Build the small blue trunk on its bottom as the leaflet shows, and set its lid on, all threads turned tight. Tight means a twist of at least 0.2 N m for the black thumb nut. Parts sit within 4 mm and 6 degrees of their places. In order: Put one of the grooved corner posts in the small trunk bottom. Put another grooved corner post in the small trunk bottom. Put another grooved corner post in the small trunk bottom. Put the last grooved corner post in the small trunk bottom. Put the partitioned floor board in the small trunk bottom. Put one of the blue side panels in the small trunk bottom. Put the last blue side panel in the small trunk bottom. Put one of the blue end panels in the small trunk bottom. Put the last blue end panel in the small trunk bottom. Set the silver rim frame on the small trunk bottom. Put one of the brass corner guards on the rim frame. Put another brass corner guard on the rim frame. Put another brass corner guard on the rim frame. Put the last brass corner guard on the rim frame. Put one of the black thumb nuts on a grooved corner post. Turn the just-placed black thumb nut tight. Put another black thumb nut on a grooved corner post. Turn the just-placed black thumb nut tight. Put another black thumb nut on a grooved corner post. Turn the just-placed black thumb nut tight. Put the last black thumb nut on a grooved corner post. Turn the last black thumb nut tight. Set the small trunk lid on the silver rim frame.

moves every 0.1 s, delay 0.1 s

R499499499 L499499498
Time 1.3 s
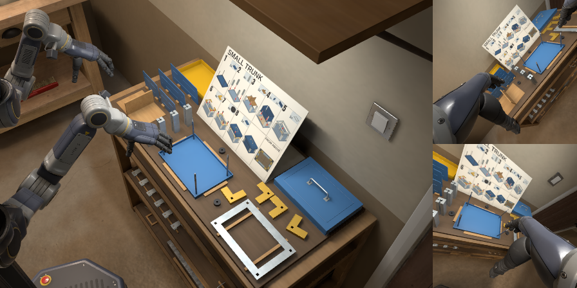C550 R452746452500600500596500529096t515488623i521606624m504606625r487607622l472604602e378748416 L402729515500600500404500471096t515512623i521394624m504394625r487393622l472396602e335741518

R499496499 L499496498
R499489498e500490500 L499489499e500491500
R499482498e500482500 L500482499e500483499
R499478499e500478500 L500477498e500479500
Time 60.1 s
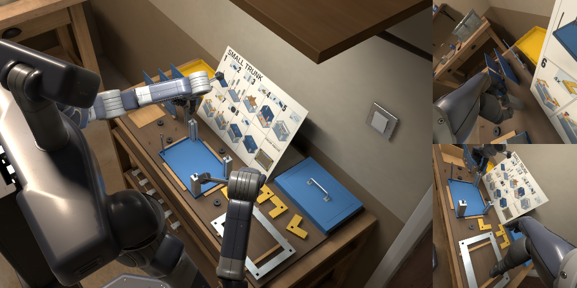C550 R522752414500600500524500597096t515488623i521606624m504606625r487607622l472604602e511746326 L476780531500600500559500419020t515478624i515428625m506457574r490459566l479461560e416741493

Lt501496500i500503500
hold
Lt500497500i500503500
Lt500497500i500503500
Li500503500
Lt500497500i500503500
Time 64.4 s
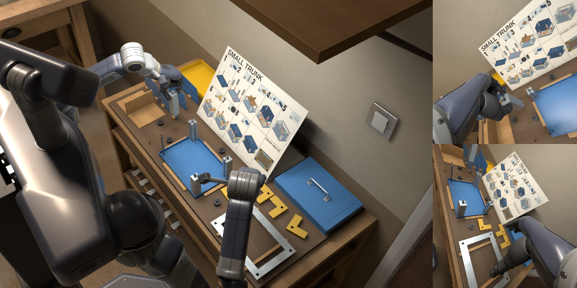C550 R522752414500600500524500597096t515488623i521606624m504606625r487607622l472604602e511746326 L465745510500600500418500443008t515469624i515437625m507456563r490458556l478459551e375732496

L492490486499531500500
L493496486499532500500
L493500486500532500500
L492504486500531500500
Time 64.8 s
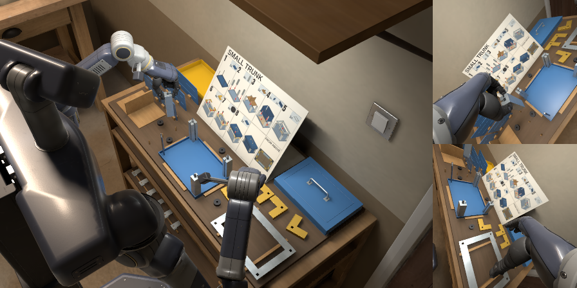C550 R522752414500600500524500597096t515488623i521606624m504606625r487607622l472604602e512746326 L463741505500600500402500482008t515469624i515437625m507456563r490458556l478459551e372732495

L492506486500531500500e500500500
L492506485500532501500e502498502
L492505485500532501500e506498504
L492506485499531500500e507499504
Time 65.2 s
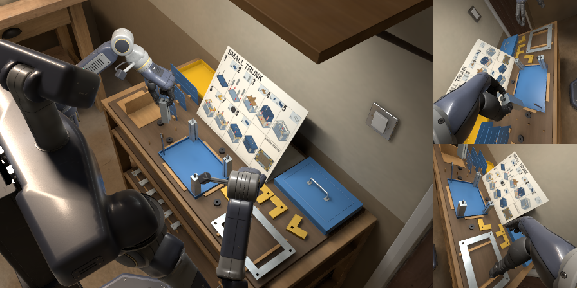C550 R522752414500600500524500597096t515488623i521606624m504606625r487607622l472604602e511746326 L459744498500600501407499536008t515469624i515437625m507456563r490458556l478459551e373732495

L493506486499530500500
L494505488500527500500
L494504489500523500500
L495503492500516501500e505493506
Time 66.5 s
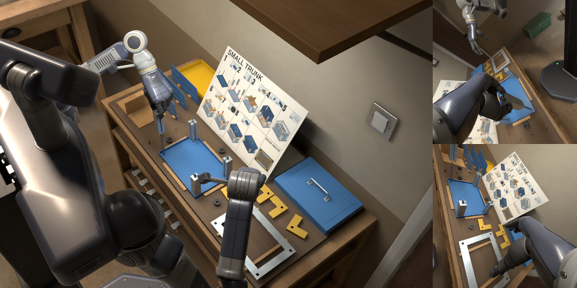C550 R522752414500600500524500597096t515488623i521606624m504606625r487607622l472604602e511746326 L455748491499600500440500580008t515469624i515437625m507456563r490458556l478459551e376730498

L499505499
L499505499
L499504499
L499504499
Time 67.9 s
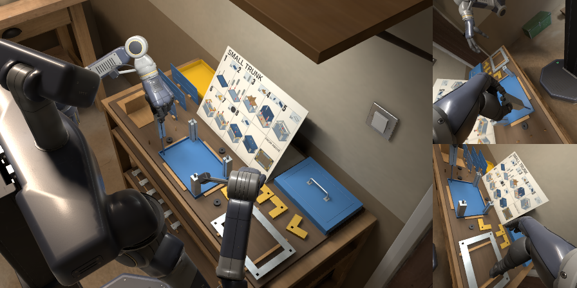C550 R522752414500600500524500597096t515488623i521606624m504606625r487607622l472604602e511746326 L455753491499600500440499580008t515469624i515437625m507456563r490458556l478459551e376733496

L499517499
L499523499
L499528499500501499500e497511491
L500530499
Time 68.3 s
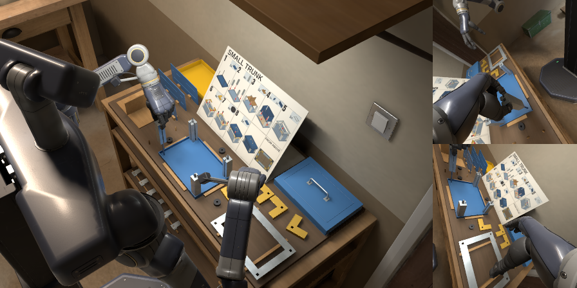C550 R522752414500600500524500597096t515488623i521606624m504606625r487607622l472604602e511746326 L455763491500600500441500580008t515469624i515437625m507456563r490458556l478459551e375737492

L500530499
L499526499
L499521499
L499515499
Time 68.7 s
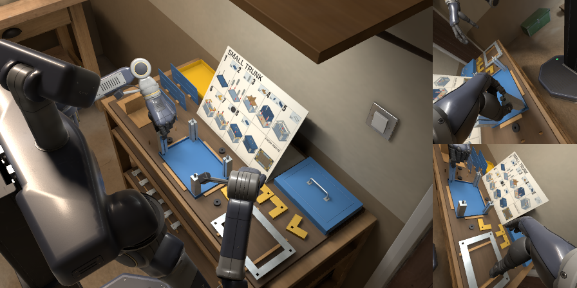C550 R522752414500600500524500597096t515488623i521606624m504606625r487607622l472604602e511746326 L455775491500600500441500581008t515469624i515437625m507456563r490458556l478459551e374743488

L500510499
L500505499
L499503499501500501500
hold
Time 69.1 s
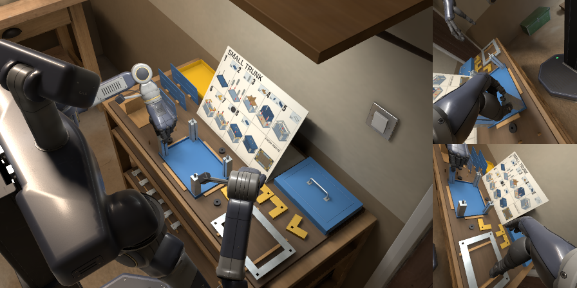C550 R522752414500600500524500597096t515488623i521606624m504606625r487607622l472604602e511746326 L455779491499600500441499581008t515469624i515437625m507456563r490458556l478459551e374744487

L499500499500500500500
hold
hold
Lt501483494i502515495
Lt500501500i500501500
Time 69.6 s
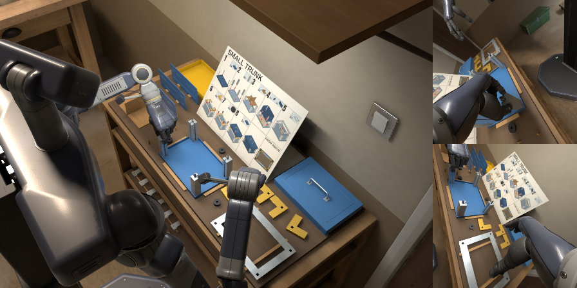C550 R522752414500600500524500597096t515488623i521606624m504606625r487607622l472604602e511746326 L455779491499600500441499581008t515469624i515436625m507456563r490458556l478459551e374744487

Lt500502500i500499500
Lt500503500i500498500
Lt500503500i500497500
Li500497500
hold
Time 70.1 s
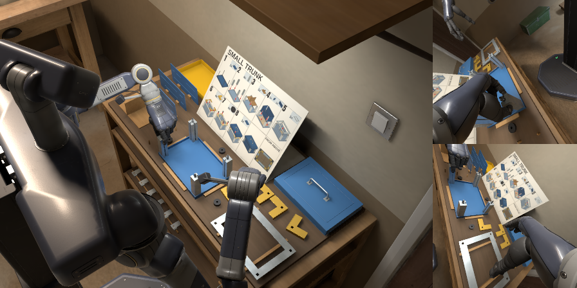C550 R522752414500600500524500597096t515488623i521606624m504606625r487607622l472604602e511746326 L455779491499600500441499581013t515473624i515433625m507456563r490458556l478459551e374744487

Lt500502500i500499500m500501504r500501504l500501502
L500497499t500504500i500497500m500501507r500501503l500502505
L500493499m500501507r500501507
L499487499i500497500m500500505
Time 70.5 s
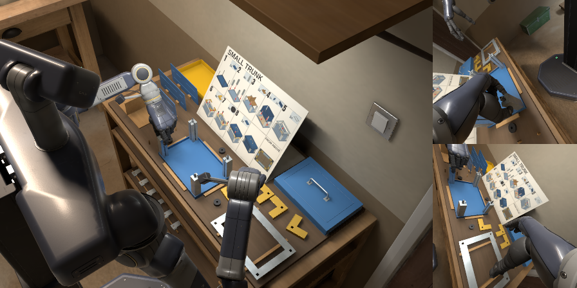C550 R522752414500600500524500597096t515488623i521606624m504606625r487607622l472604602e511746326 L455778491499600500441499581017t515476624i515431625m507457568r490459559l478460554e374744487

L499480499m500500504r500500504l501500502e500490509
L500476499m500500502r500500502l501500502
L500476499m500500502r500500502
L499480499r500500502l500500502
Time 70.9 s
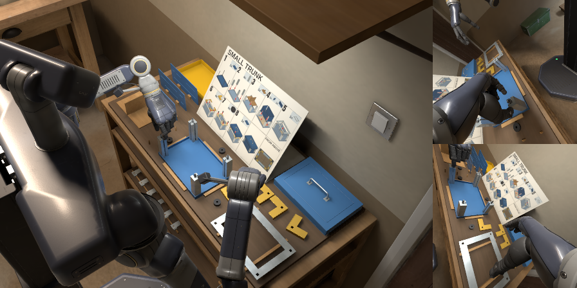C550 R522752414500600500524500597096t515488623i521606624m504606625r487607622l472604602e511746326 L455768491499600500441499581020t515478624i515428625m507457573r490460564l479461558e374739491

L499486499
L499492500m500499501
hold
hold
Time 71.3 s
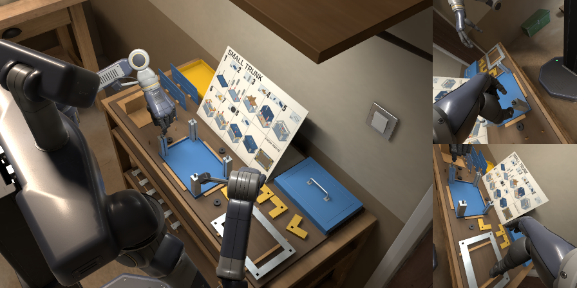C550 R522752414500600500524500597096t515488623i521606624m504606625r487607622l472604602e511746326 L455764491499600500441499581020t515478624i515428625m507456574r490459566l478461559e375738492

L500500499
hold
Lt500501501i500498501m500500501
Lt500508502i501490502m499499512
Lt500520502i502479502m498487534
Lt500529499i505473499m498462546
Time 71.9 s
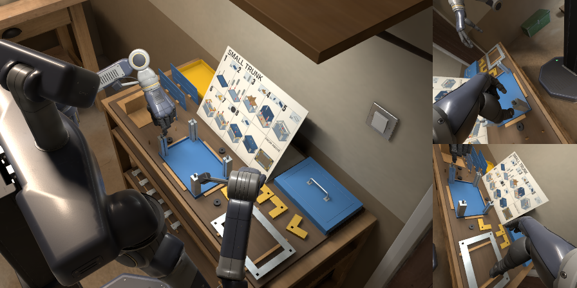C550 R522752414500600500524500597096t515488623i521606624m504606625r487607622l472604602e511746326 L455764491499600500441499581028t515482625i516422627m506456581r490459566l478461559e375738492

Lt501526497i504478497m498443538
Li507486497m502457519
Lm502474502
Lt500503499m502488499
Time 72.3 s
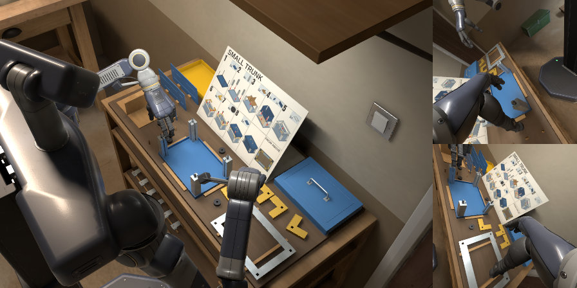C550 R522752414500600500524500597096t515488623i521606624m504606625r487607622l472604602e511746326 L455764491499600500441499581096t515511623i523394624m506402626r490459566l478461559e375738492

hold
hold
hold
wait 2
L497499504t500486502i500508501m500509500
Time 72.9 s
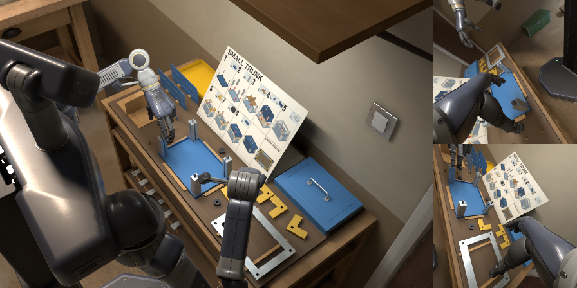C550 R522752414500600500524500597096t515488623i521606624m504606625r487607622l472604602e511746326 L455764491499600500441499581096t515512623i524394624m506394625r490459566l478461559e375738492

L494499510t500482502i500512501m500512500
L489500520t500484501i500513501m500512500
L485501530t500488500i500512500m500512500e494491504
L481502539500499500500t500488500i500512500m500512500e494488506
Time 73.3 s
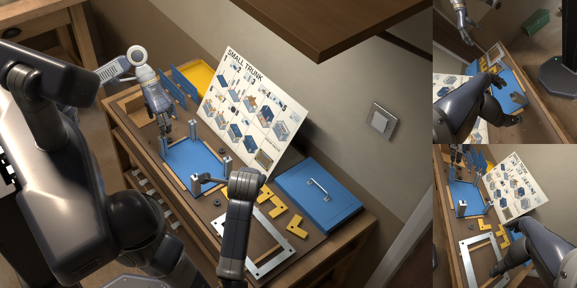C550 R522752414500600500524500597096t515488623i521606624m504606625r487607622l472604602e511746326 L451765500499600500441499580070t515494624i524409626m506408625r490459566l478461559e373736493

L479504544t500485500i500511500m500512500e497488506
L477508545t500487500i500511500m500512500e499489507
L477511545t500490500i500512500m500512500e502489508
L478512544t500491500i500512500m500512500e506488509
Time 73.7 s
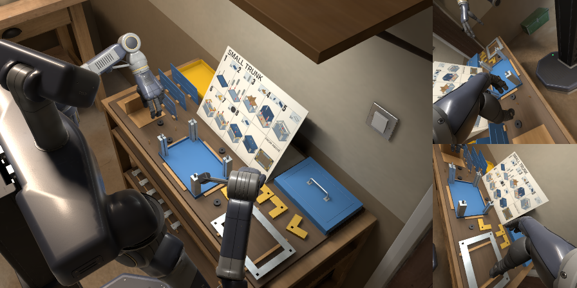C550 R522752414500600500524500597096t515488623i521606624m504606625r487607622l472604602e512746326 L441768521500600500440500580040t515479625i524423626m506423625r490459566l478461559e372731496

L479513544t500492500i500512500m500512500e509486511
L478514544501499500500t500494498i499504499m500504499l501500500e513486513
L478513543t500499500i500503500m500502500e518485514
L481511538t500494498i499504499m500503499e521484514
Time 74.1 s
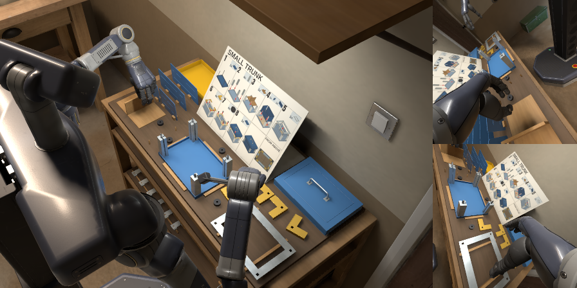C550 R522752414500600500524500597096t515488623i521606624m504606625r487607622l472604602e511746326 L432775541500600499439501579023t515471624i523433625m506432625r490459566l479461559e378725501

L485510531501500500500t502483495i499511498m500510497r500500498l500500498e523485513
L490506520t500498500i500502500m500501500r500501500l500500501
L494502510t501490498i500505499m500505499r500500499l500500499
L497500504t499510503i501495501m500497502r500500501l500500501
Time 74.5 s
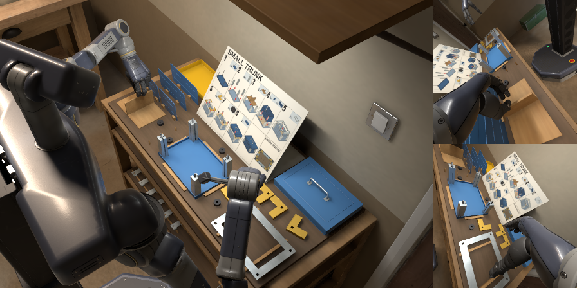C550 R522752414500600500524500597096t515488623i521606624m504606625r487607622l472604602e512746326 L427778551500600499439501579010t516463622i523439625m506437624r490460565l479461559e386720505

hold
Lr500500501
hold
L500500498
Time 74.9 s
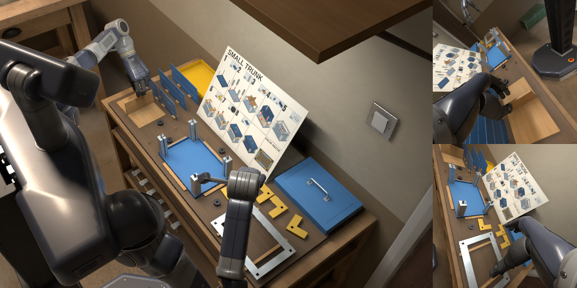C550 R522752414500600500524500597096t515488623i521606624m504606625r487607622l472604602e512746326 L427778552500600500439500579019t515470624i524436625m506436625r490460566l478461559e386719505

L500503498
L500506499
L500511499
L500514498
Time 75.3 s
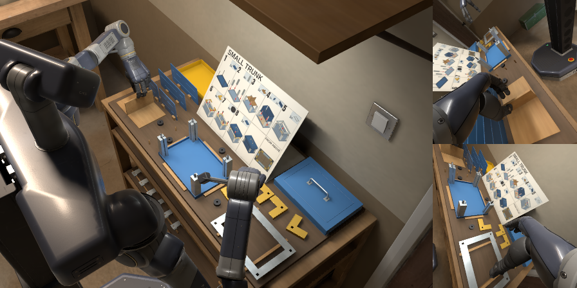C550 R522752414500600500524500597096t515488623i521606624m504606625r487607622l472604602e512746326 L427781552500600500439500579019t515470624i524436625m506436625r490460566l478461559e387720505

L500514498
L499512499
L499509499
L500505498
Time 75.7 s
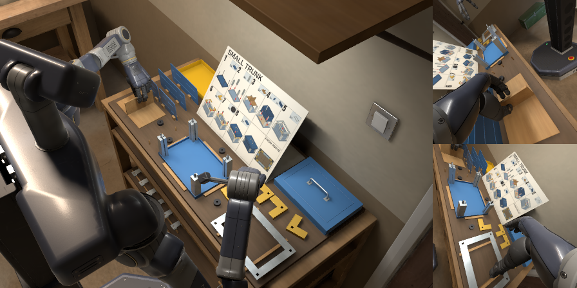C550 R522752414500600500524500597096t515488623i521606624m504606625r487607622l472604602e512746326 L427787552500600500439500579019t515470624i524435625m506436625r490460566l478461559e390722505

hold
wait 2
Lt500495500i500504500m500505500
hold
Li500504500m500505500
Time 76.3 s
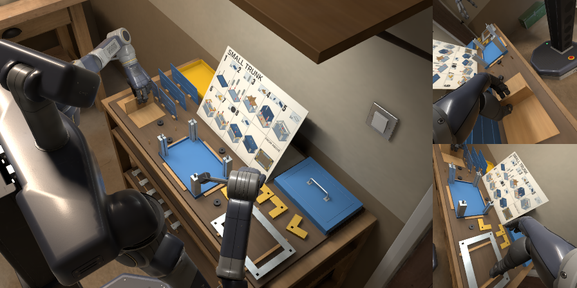C550 R522752414500600500524500597096t515488623i521606624m504606625r487607622l472604602e512746326 L427787551500600500439500579016t515469624i524437625m506438625r490460566l478461559e390722505

Lt500496500i500504500m500505500
Lt500497500i500504500m500505500
Lt500497500i500504500m500505500
Lt500496500i500504500m500501500
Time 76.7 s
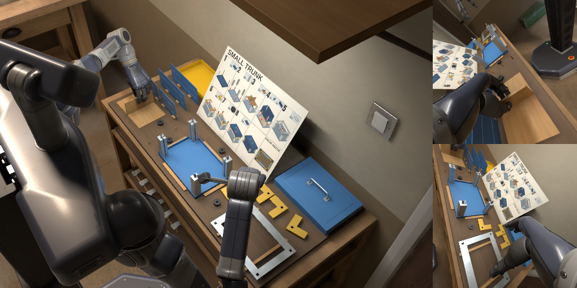C550 R522752414500600500524500597096t515488623i521606624m504606625r487607622l472604602e512746326 L427787551500600500439500579006t515464624i524441625m506444625r490460566l478461559e390722505

Li500504500
Lt500501500i500505500
Lt500497499i499501500m500503499
Lt500493498i499502499m500505498r500500499l501500499
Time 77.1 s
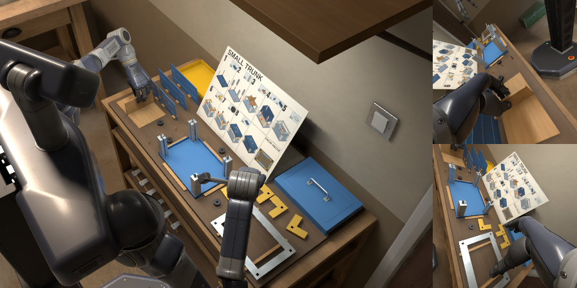C550 R522752414500600500524500597096t515488623i521606624m504606625r487607622l472604602e512746326 L427787551500600500439500579004t515464625i525445626m506444626r490460566l478461559e390722505

Lt501487496i498504498m500506497r500500497l501500497
Li499505498
Lt501488496m499506497r500500497
L500497499i499505498r500500497l501499498
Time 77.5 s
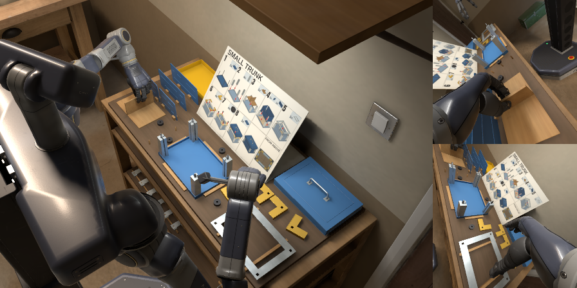C550 R522752414500600500524500597096t515488623i521606624m504606625r487607622l472604602e512746326 L427787551500600500439500579002t515462624i524445625m507445625r490460563l479461556e390722505

L500493499l501499498
L500487498r500500497l500499498
L499483498
L499482499i499506498r500499497l500500498
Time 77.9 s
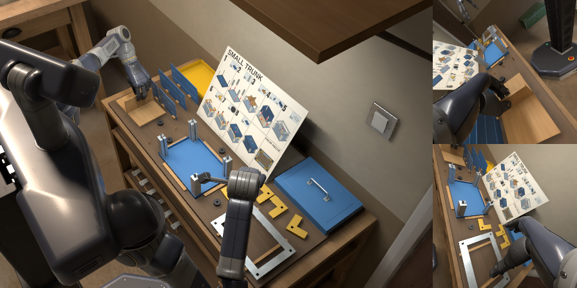C550 R522752414500600500524500597096t515488623i521606624m504606625r487607622l472604602e512746326 L427783551500600500439500579002t515462624i524445625m506445625r490460560l479460554e388721505

L500484499
L500489498r500499498l500499498
L500495498500499500500
Lr500499498l500499499
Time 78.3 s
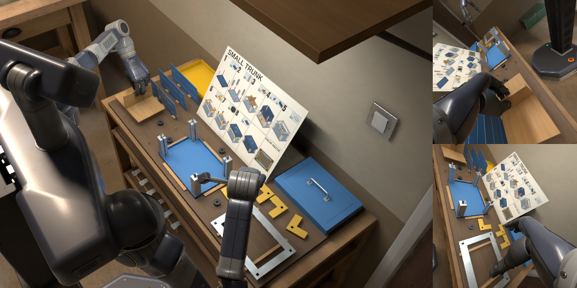C550 R522752414500600500524500597096t515488623i521606624m504606625r487607622l472604602e512746326 L427779552500600500439500579001t515462624i524445625m506445625r490459557l478459552e386720505

hold
hold
Lm500506498r499498499l500499499
hold
hold
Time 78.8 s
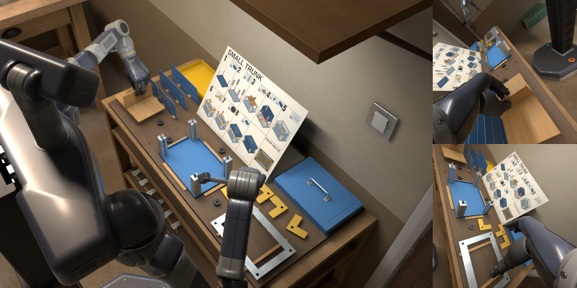C550 R522752414500600500524500597096t515488623i521606624m504606625r487607622l472604602e512746326 L427779552500600500439500579001t515462624i524445625m506445626r490457556l478458551e386720505

hold
L500494497
L501487495t501490497i499505498e493495500
L504480489
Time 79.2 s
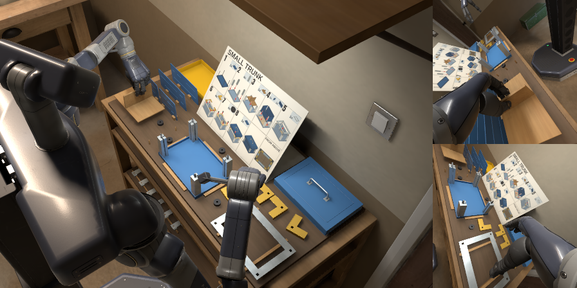C550 R522752414500600500524500597096t515488623i521606624m504606625r487607622l472604602e511746326 L427777551500600500439500579001t515462624i524445625m507445626r490457555l478458551e385720505

L507476480t501491497
L512475469i499504499m499505498
L516475461
L518476456500501499500e481505491
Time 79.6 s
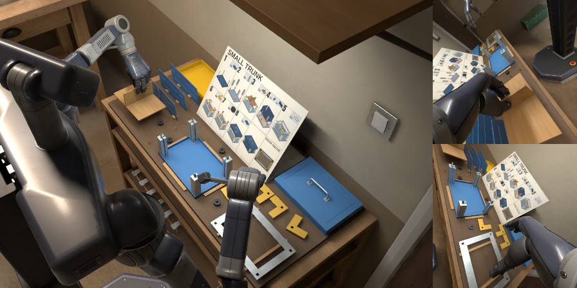C550 R522752414500600500524500597096t515488623i521606624m504606625r487607622l472604602e511746326 L431767541500600500439500579002t515462624i524445626m506446626r490457555l478458551e376723501

L519478453i499505498e482499493
L520478452499501500500e488501494
L520479452e493504495
L520479452499501499500e498505497
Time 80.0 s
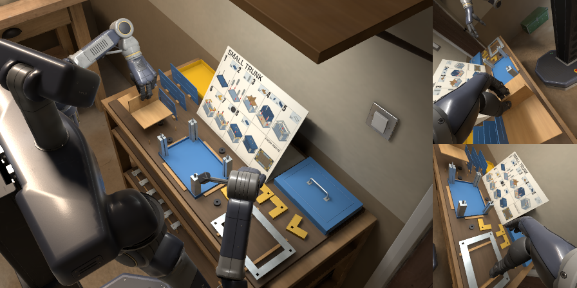C550 R522752414500600500524500597096t515488623i521606624m504606625r487607622l472604602e511746326 L440758521500600501440499580002t515462624i524445625m506446626r490457555l478458551e369724498

L521480453e502504499
L525483456499501499500e509502503
L529486460e516500507
L536491465e524498511
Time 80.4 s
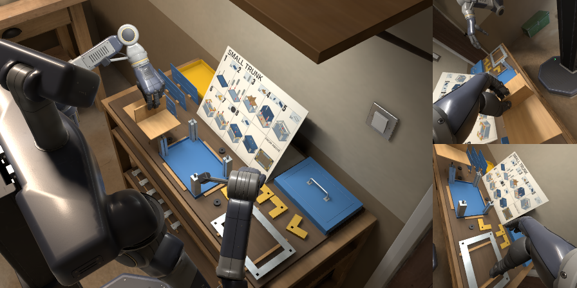C550 R522752414500600500524500597096t515488623i521606624m504606625r487607622l472604602e511746326 L451750501501600500441500581002t515462624i524445625m506446626r490457555l478458551e372725499

L542495468499501499500e530499512
L545498470e536498512
L545500473e540501509
L541505476500501499500e539506504
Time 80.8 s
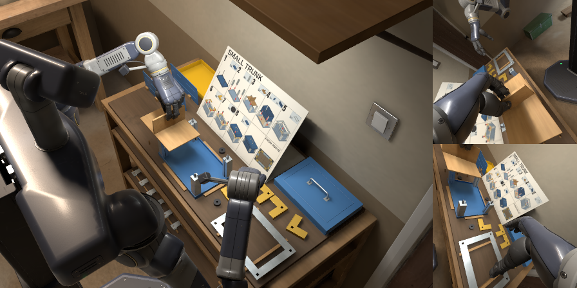C550 R522752414500600500524500597096t515488623i521606624m504606625r487607622l472604602e511746326 L470748487501600499442501581002t515462624i524445625m506446626r490457555l478458551e388724504

L534511479e532507501
L524518485
L514521491
L505518496
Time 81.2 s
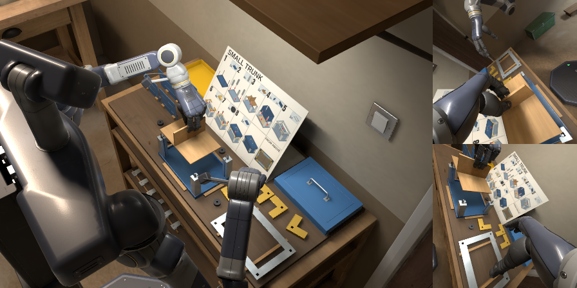C550 R522752414500600500524500597096t515488623i521606624m504606625r487607622l472604602e512746326 L483755479501600499443501582002t515462624i524445625m506446626r490457555l478458551e398728503

L500512499
L498506500
L499501500
Lt500492497i499504498
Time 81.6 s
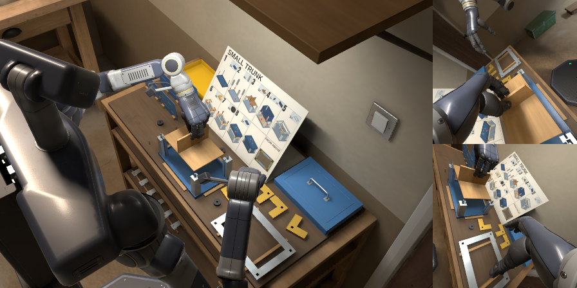C550 R522752414500600500524500597096t515488623i521606624m504606625r487607622l472604602e512746326 L484759479502600499443502582002t515462624i524445625m506446626r490457555l478458551e398730502

hold
hold
hold
L498499500
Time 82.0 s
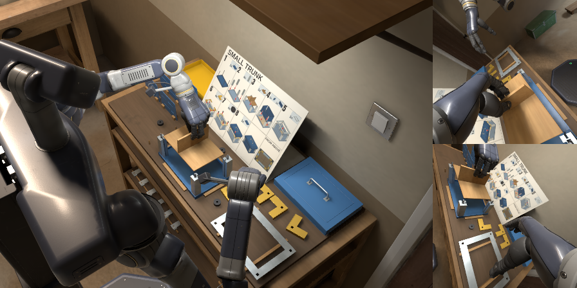C550 R522752414500600500524500597096t515488623i521606624m504606625r487607622l472604602e512746326 L484759479502600499443502582002t515463624i524445625m506446626r490457555l478458551e398730502

hold
hold
hold
L499500500500501499500
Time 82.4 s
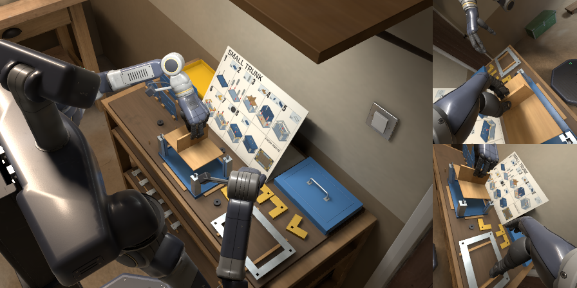C550 R522752414500600500524500597096t515488623i521606624m504606625r487607622l472604602e512746326 L484759479502600499443502582002t515463624i524445625m506446626r490457555l478458551e397730502

L499502500500502497500
L499502500500502497500
L498501499500502497500
L499500499
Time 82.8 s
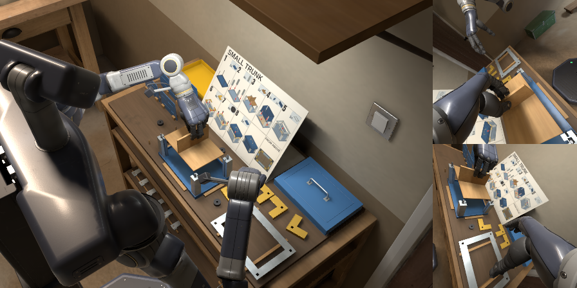C550 R522752414500600500524500597096t515488623i521606624m504606625r487607622l472604602e512746326 L484760479505600499445504583002t515463624i524445625m506446626r490457555l478458551e396732501

hold
hold
hold
L499500499
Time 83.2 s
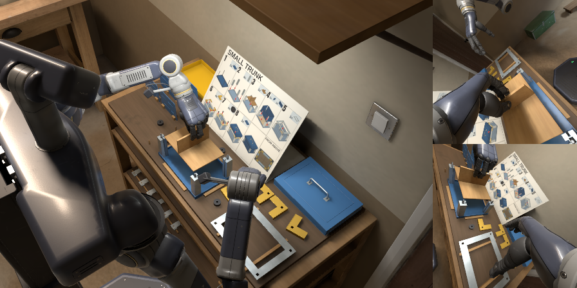C550 R522752414500600500524500597096t515488623i521606624m504606625r487607622l472604602e512746326 L484760479506600499445505584002t515463624i524445625m506446626r490457555l478458551e396732501

hold
L499502499501499500500
L499503499
L499504499
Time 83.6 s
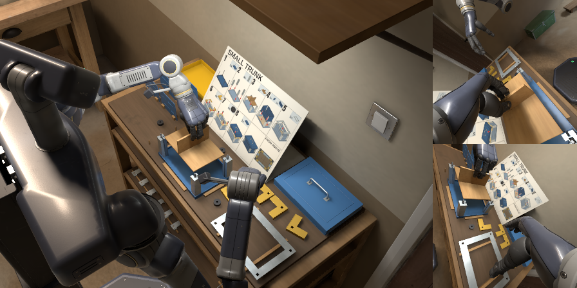C550 R522752414500600500524500597096t515488623i521606624m504606625r487607622l472604602e512746326 L484761479506600500445504583002t515463624i524445625m506446626r490457555l478458551e396732501

L499505499
L499505499
L499503500
hold
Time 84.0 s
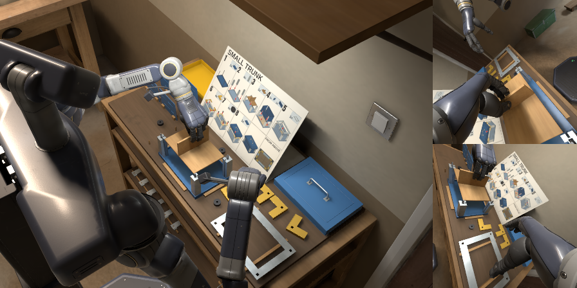C550 R522752414500600500524500597096t515488623i521606624m504606625r487607622l472604602e512746326 L484764479506600500445504583002t515463624i524445625m506446626r490457555l478458551e395734500

hold
hold
L499503499
L499509499e499501499
